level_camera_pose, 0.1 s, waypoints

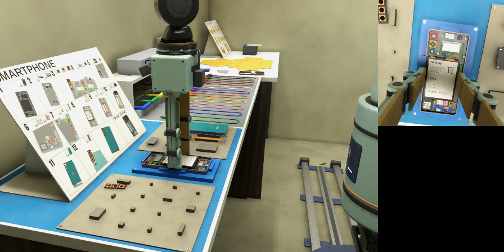R -27 336 727, 0 100 0, 26 0 96, 59. Camera 1181, 0 35 94, 100 1 0
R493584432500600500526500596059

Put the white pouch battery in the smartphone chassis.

R493584432500600500527500596062
